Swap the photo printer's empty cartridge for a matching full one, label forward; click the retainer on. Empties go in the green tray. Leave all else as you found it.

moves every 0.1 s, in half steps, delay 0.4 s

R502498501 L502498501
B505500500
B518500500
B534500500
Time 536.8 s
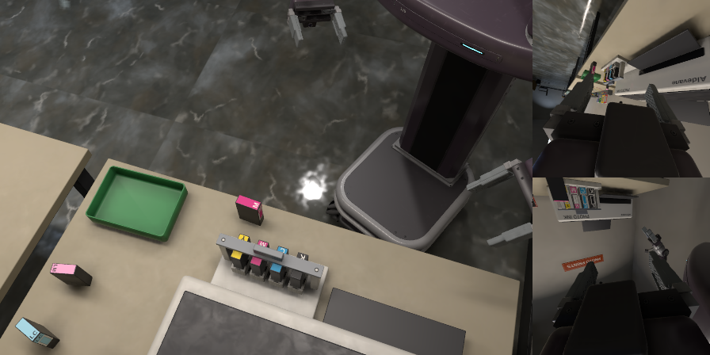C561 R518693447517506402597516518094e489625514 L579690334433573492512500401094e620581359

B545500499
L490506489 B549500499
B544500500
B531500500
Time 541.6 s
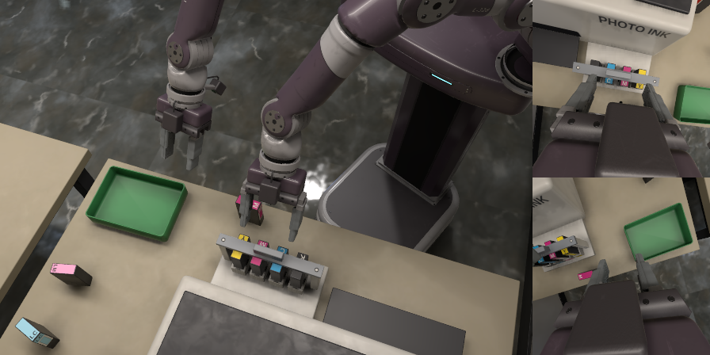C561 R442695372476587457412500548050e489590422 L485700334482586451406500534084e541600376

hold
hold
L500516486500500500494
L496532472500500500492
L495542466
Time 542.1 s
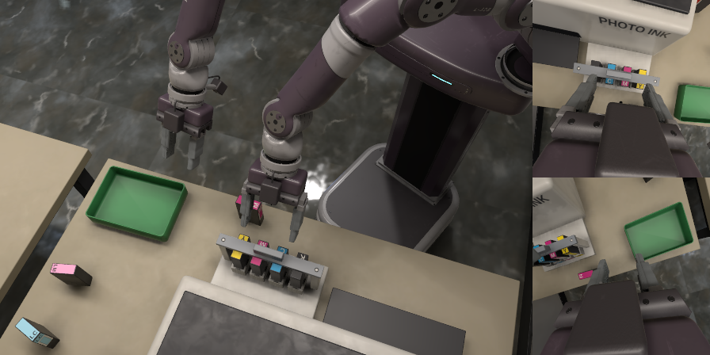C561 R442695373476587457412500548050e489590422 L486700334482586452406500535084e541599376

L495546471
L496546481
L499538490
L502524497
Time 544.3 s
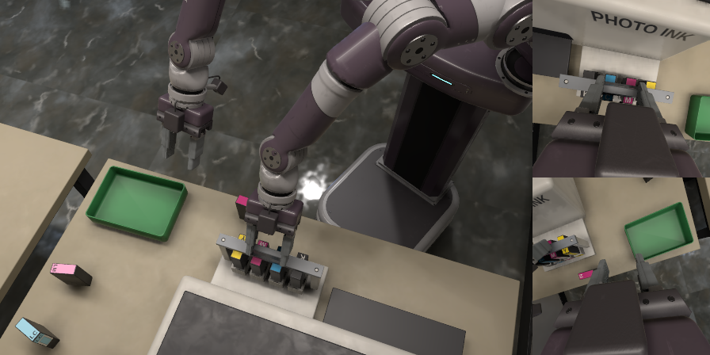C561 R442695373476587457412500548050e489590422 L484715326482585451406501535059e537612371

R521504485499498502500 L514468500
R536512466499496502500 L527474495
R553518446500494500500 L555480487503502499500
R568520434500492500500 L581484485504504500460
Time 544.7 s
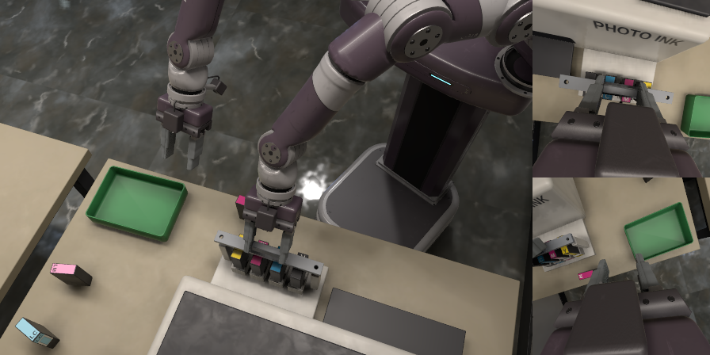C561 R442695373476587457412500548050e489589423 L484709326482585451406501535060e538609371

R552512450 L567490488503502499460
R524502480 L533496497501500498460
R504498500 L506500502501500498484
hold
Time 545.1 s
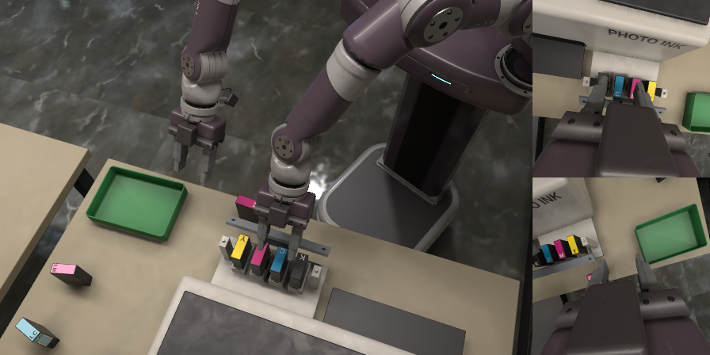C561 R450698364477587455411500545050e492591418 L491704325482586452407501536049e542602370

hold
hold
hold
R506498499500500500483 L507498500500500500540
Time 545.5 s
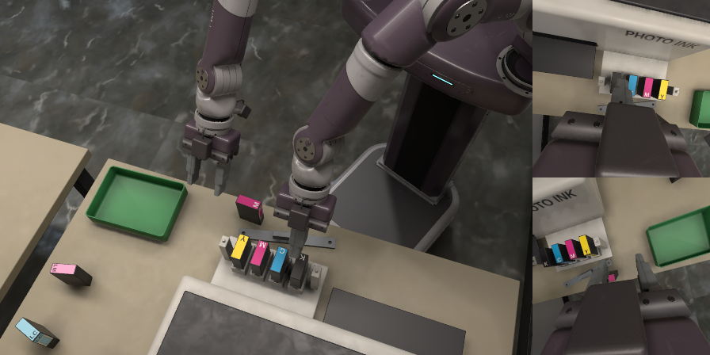C561 R455699360478587455410500544050e495592414 L497704324482587454407500537000e546598368

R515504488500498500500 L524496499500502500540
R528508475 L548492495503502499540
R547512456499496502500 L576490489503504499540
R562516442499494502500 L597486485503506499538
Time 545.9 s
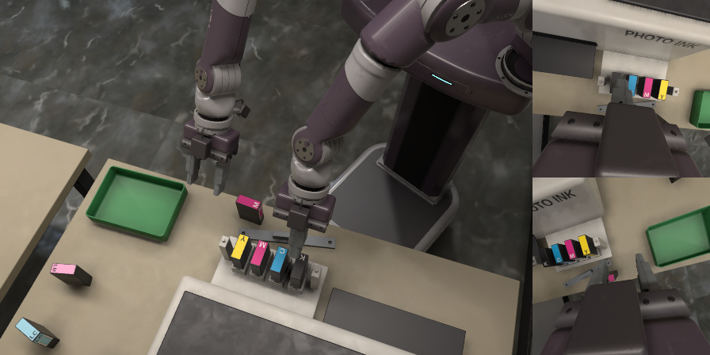C561 R455699360478586455410500544045e495592414 L497704324482587454407500537000e546598368

R569520435497492501500 L611486485506506499500
R569520432497492501500 L611486485507504497500
R567518436497492501500 L608486485505504496500
R561518441497494501500 L600486487504504498500
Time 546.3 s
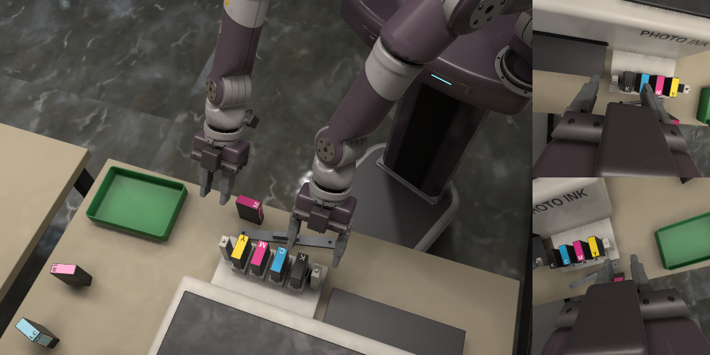C561 R461702353479586454409500542033e498594410 L508702322481587455408500540084e551594367

R548514454497494501500 L582490490504504498500
R534508469 L558492494
R517502485 L533496497
R505500496
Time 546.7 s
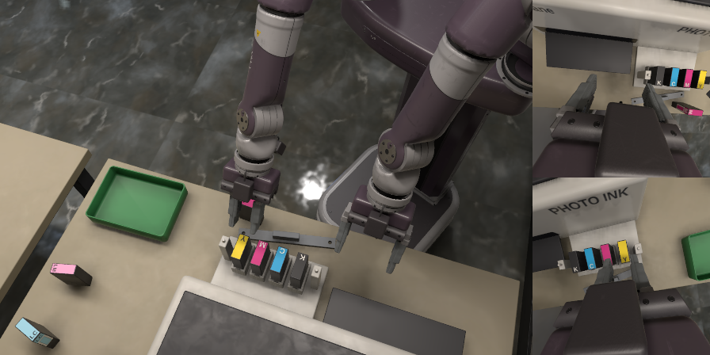C561 R475706339481586452407500537033e505600402 L531699319480589459410499543084e566587364

hold
hold
hold
hold
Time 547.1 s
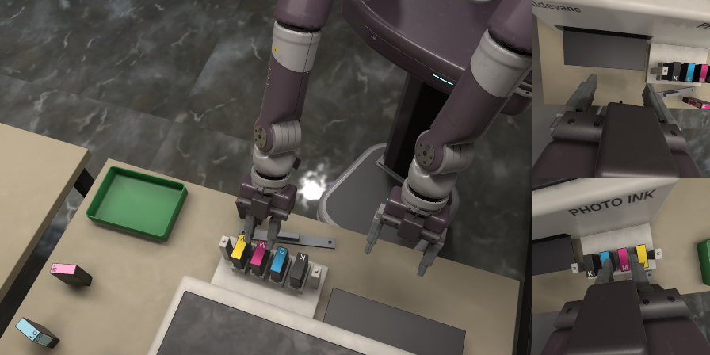C561 R481708332481585451406500535033e510604398 L541698318480590461411499545084e576585364

R500498504 L501498503
L500498504
R500498504
hold
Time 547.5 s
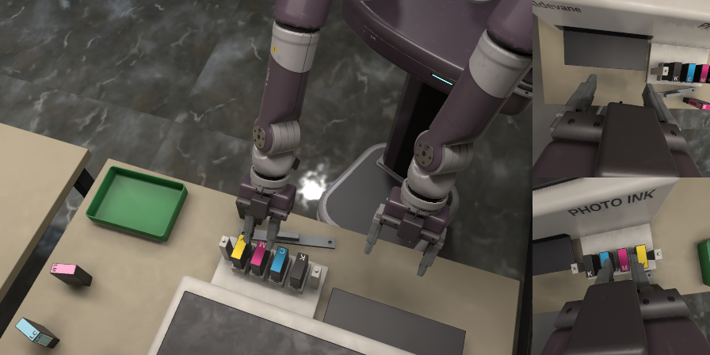C561 R481708333481585451406500535033e510604398 L541698318480590461410500544084e576585364

R501498503
hold
R500508500
R498522499500498500500
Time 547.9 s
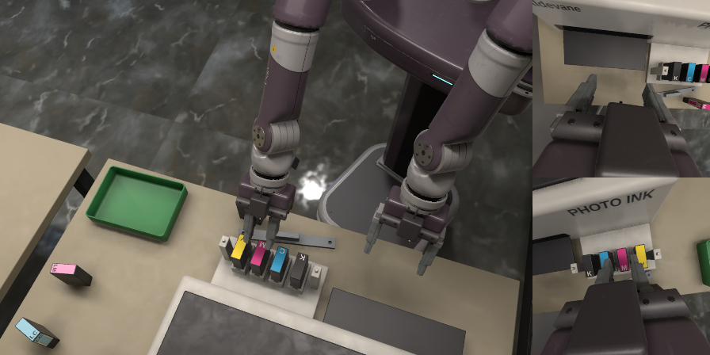C561 R480708333482585451406500535033e510604398 L541698318480590461410500544084e576585364

R499534497
R499538494497498501500
R499540494
R498536496
R498526499
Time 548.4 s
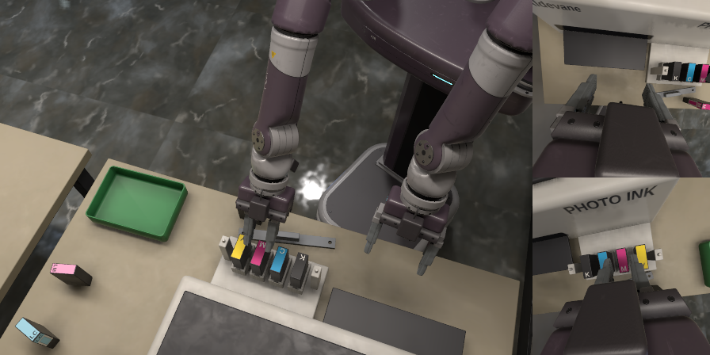C561 R480711332482585451406500534033e509606398 L541698318480590461410500544084e576585364

R500512500
R501504503
hold
hold
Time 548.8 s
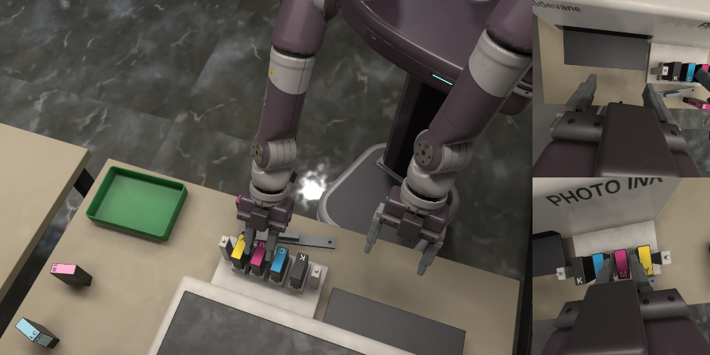C561 R479719331482585450406500534033e508614397 L541698318480590461410500544084e576585364

hold
R502498501500500500467
hold
hold
hold
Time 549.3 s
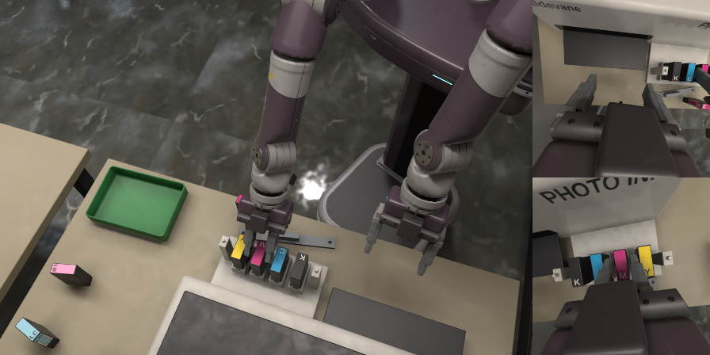C561 R479720331482585450406500534033e508616397 L541698318480590461410500544084e576585364

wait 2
R501482503
R501466503
R501450503
R502444504
R504434509
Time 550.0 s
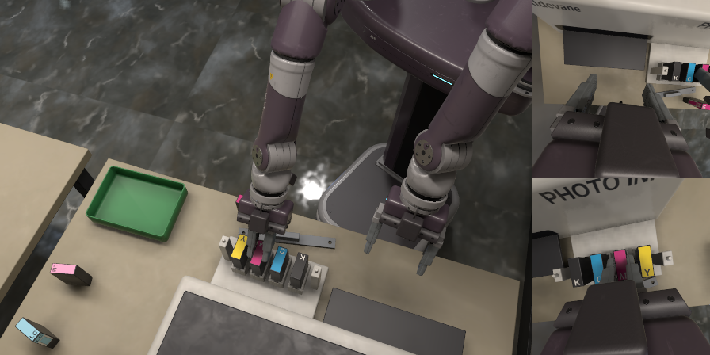C561 R479720331482585450406500534021e508616396 L541698318480590461410500544084e576585364

R505432515
R507428523
R499422528500502500500
R479438534498508503500
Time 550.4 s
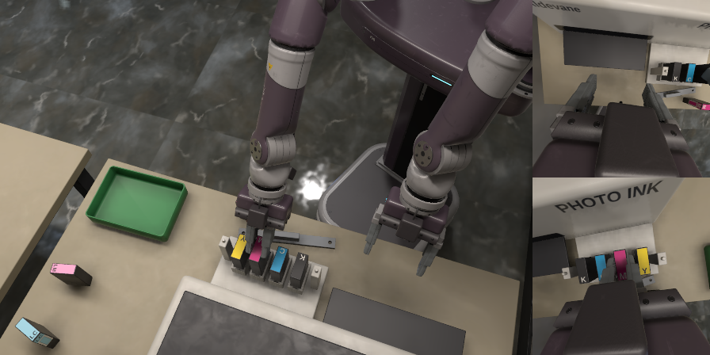C561 R479713331482585450406500534021e508609397 L541698318480590461410500544084e576585364

R459464538495514504500
R445478539492518505500
R431488539489524507500
R413496544487528509500
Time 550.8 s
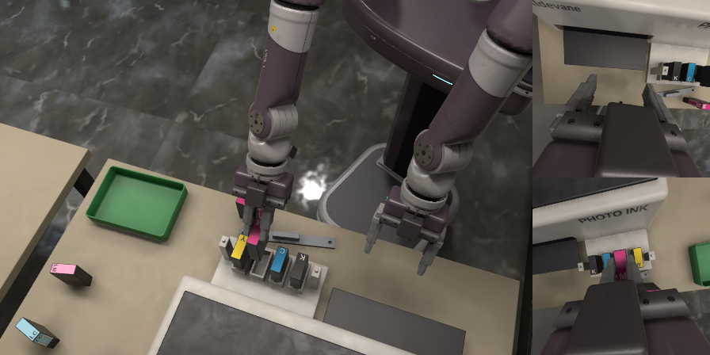C561 R480697334481584449406500534021e510594401 L541698318480590461410500544084e576585364

R405508549491530506500
R400514550493532503500
R398520549496532500500
R400524550497532498500
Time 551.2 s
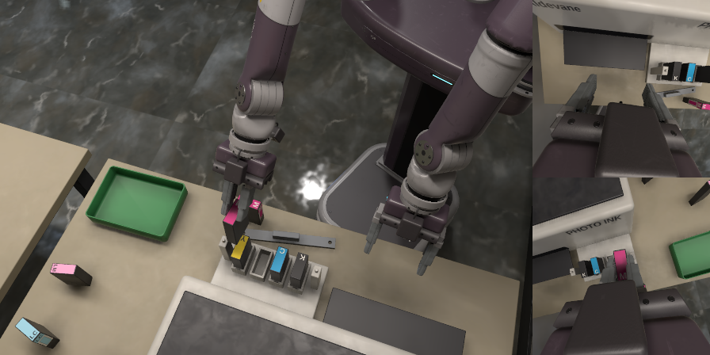C561 R468691341472580448411499546021e509593410 L541698318480590461410500544084e576585364

R401526551497532498500
R404528551498530499500
R407534550503530495500e450546501
R406540552508532491500e440544493
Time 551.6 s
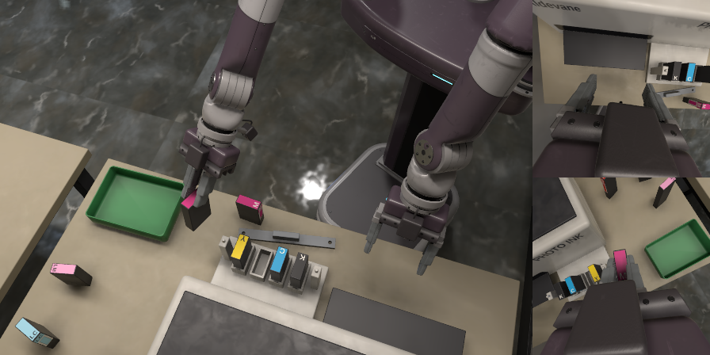C561 R448694351459577451423500564021e504602417 L541698318480590461410500544084e576585364

R410544550509532489500
R414542547509530489500
R430538541508524491500
R450528530507518493500
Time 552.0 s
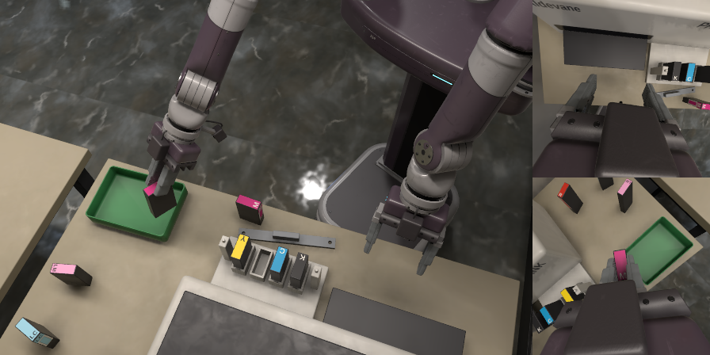C561 R427700361451578460439502579021e494610419 L541698318480590461410500544084e576585364

R474514519
R493504507503504499500
hold
R504500500
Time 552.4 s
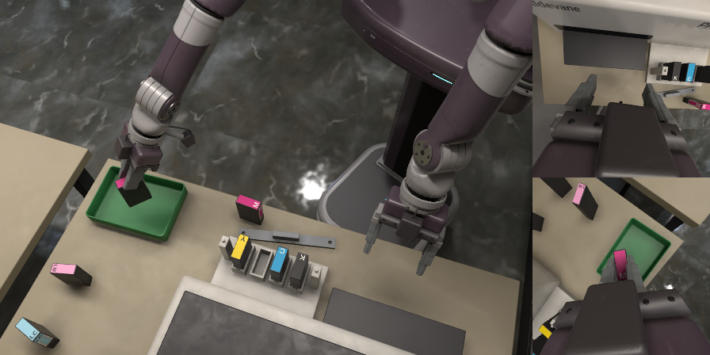C561 R409709370451584475457501590021e482620418 L541698318480590461410500544084e576585364

hold
hold
hold
R503498499
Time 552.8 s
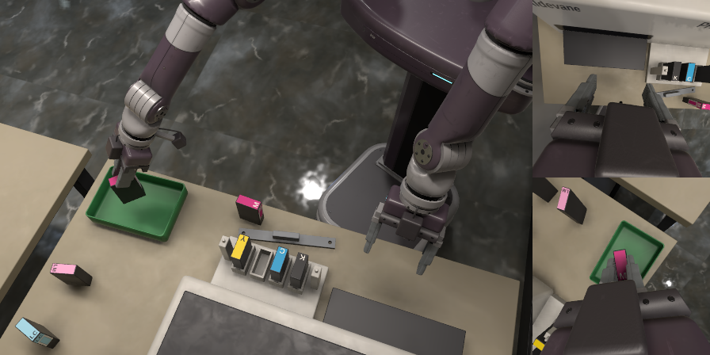C561 R405711372452585479461500592021e480624418 L541698318480590461410500544084e576585364

hold
hold
R502498501
hold
R502502501
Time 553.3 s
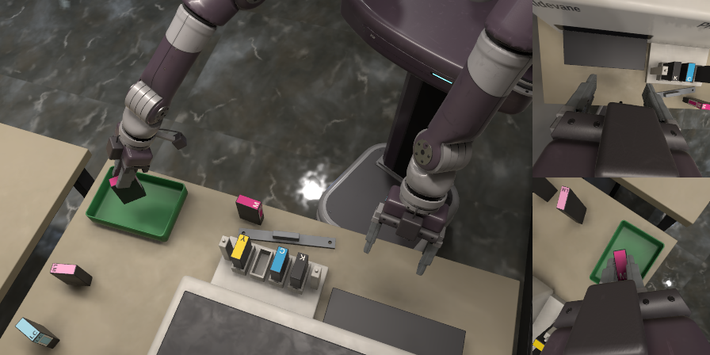C561 R405711372452585479461500592021e480624417 L541698318480590461410500544084e576585364

R502516501
R502530501
R502542501
R502544501
R502538501
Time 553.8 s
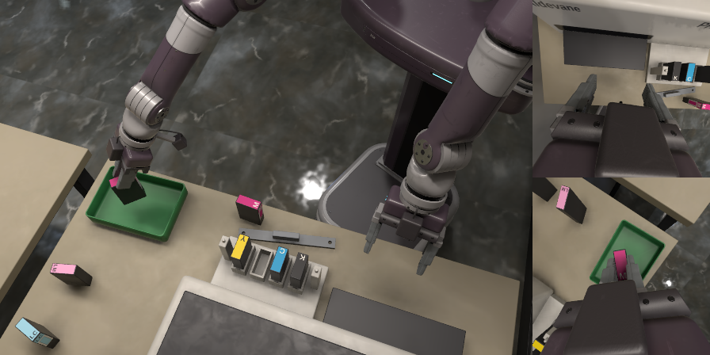C561 R405712372452585479461500592021e480624417 L541698318480590461410500544084e576585364

R502528501
R503516502
R503506502500500500525
hold
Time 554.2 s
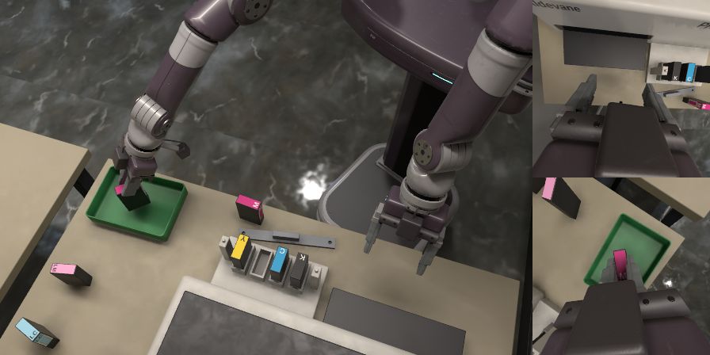C561 R405721371452585480461500592021e479631417 L541698318480590461410500544084e576585364

hold
hold
hold
hold
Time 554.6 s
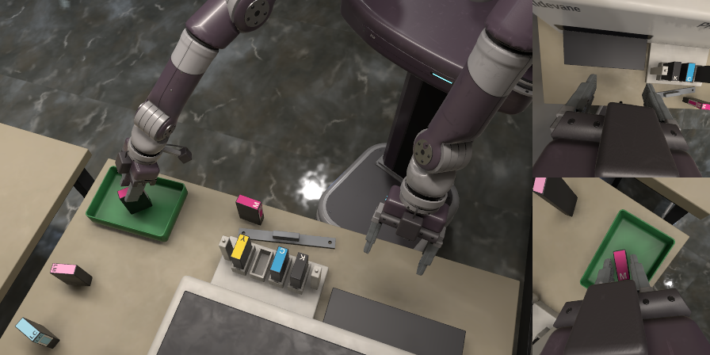C561 R405724372452585479461500592045e479635417 L541698318480590461410500544084e576585364

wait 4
R506474502
R514452504
R535436501500508500500
R560440498501518498500
R584458491502526497500
R601484486502534494500
R609498484502538494500
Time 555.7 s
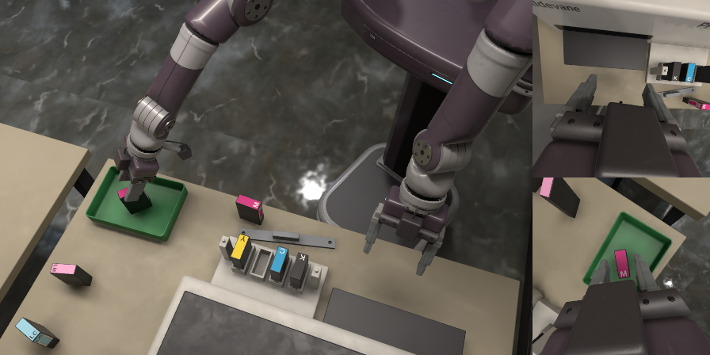C561 R406720372452585479461500592046e480630417 L541698318480590461410500544084e576585364

R609500484502538494500 L502498501500502500500
R611500485502538494500
R613500486500538493500
R613500486500538493500
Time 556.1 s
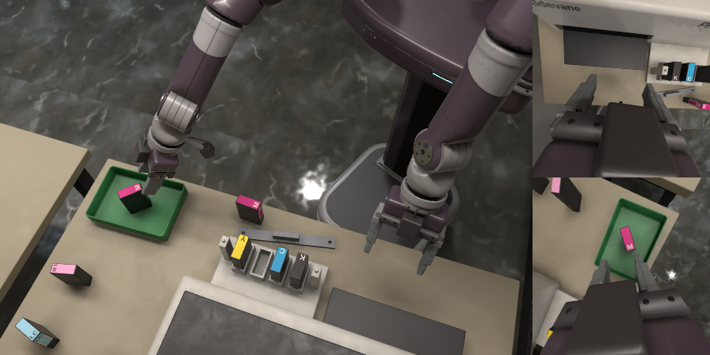C561 R422712370451586488477501597046e491620414 L541698318480590461410500544084e575585364

R612500483500538493506
R612502483500538493500
R607500484500536493500
R587500489499530494500
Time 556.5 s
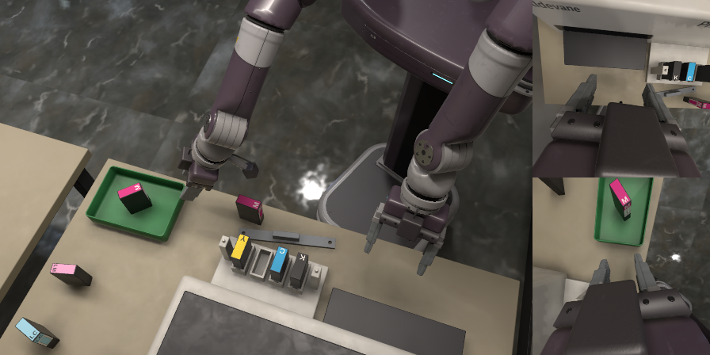C561 R445712367453588501504501600046e504618409 L541698318480590461411500545084e576585364

R562500492499522494500
R533500497
R512500500
hold
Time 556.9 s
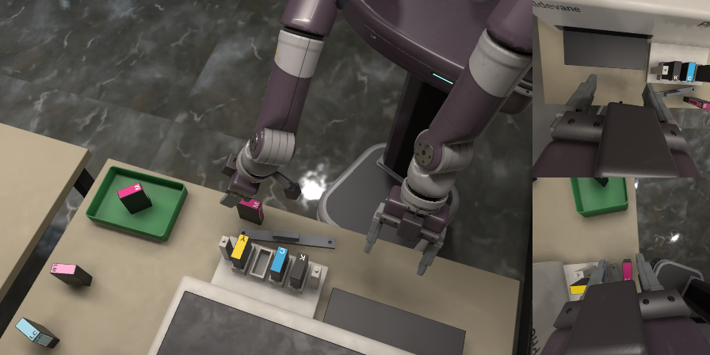C561 R468712363459590513530500595052e514617404 L541698318480590461411500545084e576585364

hold
hold
hold
R499498502
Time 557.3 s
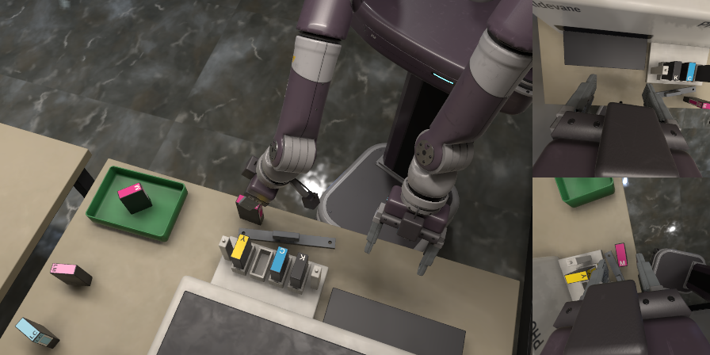C561 R476712362462591516539500592052e518617402 L541698318480590461411500545084e576585364

hold
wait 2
R494516506500502500490
R486534508498502499488
R483544508e483524489 Le500500500
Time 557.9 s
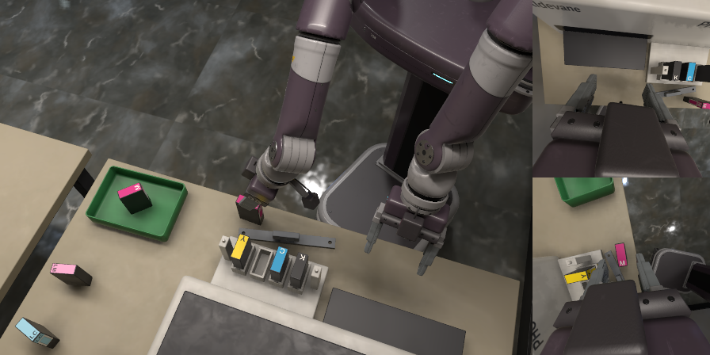C561 R476713362463591516539500592052e517617402 L541698318480590461411500545084e576585364

R486544508
R490542508
R494534506
R498520503
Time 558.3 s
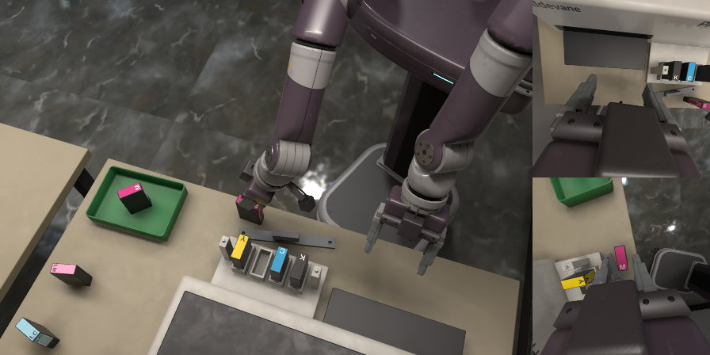C561 R474717362463592516540500592040e516620402 L541698318480590461411500545084e576585364

R499510502
hold
hold
R501498503497500501460
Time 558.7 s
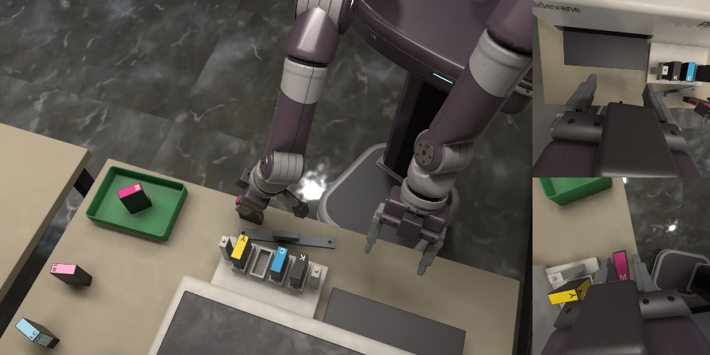C561 R472726363463592516540500592040e514625400 L541698318480590461411500545084e576585364

hold
R501498503500500500500
hold
hold
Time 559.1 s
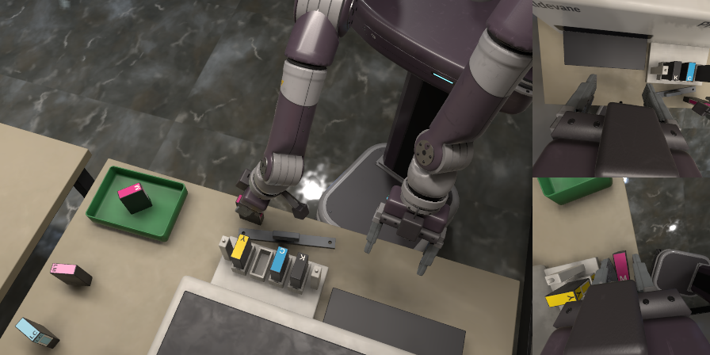C561 R471727363463592516540500592039e513627400 L541698318480590461411500545084e576585364

hold
R501474503
R503450502500498500500
R506434502500486500500 L501498503
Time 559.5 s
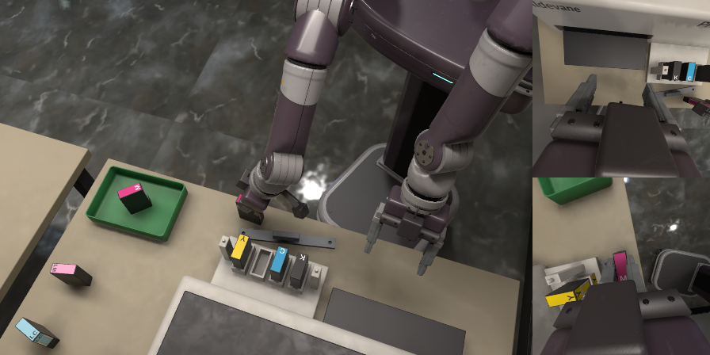C561 R471727363463592515540501592021e513626400 L541698318480590461411500545084e576585364

R512434500500470500500
R517444499500454500500
R521456497502442501500
R520464491502438501500
R518466483500438500500
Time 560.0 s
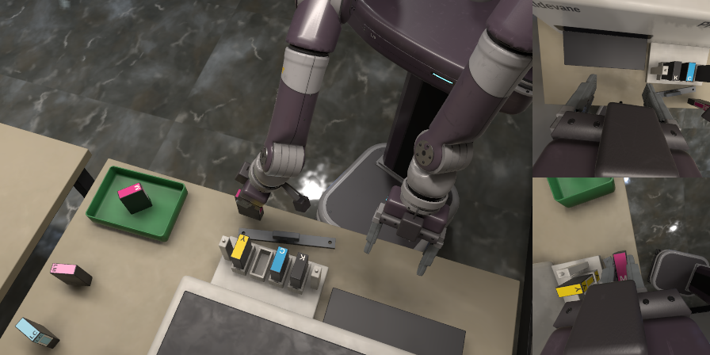C561 R472719363462592513536501593021e514619402 L541698318480590461411500545084e576585364

R515468476500438500500
R514468471500438500500
R512468465500438500500
R511468460500438500500
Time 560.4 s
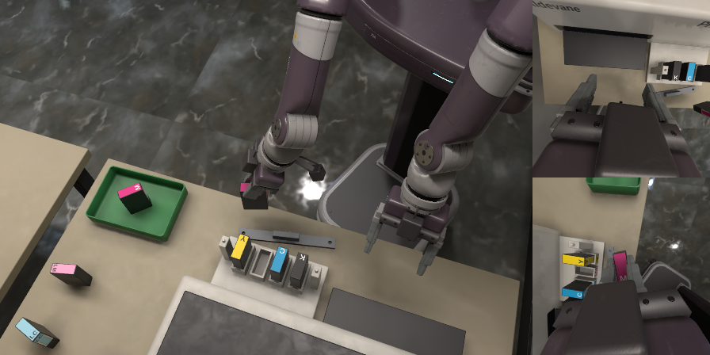C561 R476709362459591498498501600021e518608408 L541698318480590461411500545084e576585364

R511468453500436500500
R510468447500436500500
R507470440500438500500
R505472435498438499500
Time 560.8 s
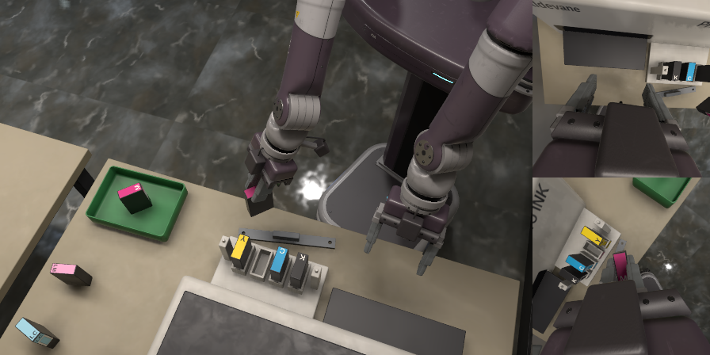C561 R479703356464591481454501589021e519601411 L541698318480590461411500545084e576585364

R502492440498448499500
R500514448497460501500
R499542464499478502500
R498560477
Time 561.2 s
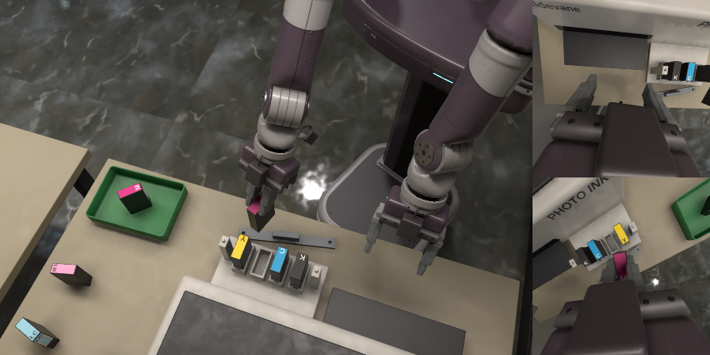C561 R480696345476591467420500560021e515595408 L541698318480590461411500545084e576585364

R497560486
R496548491498500499500
R499526497
hold
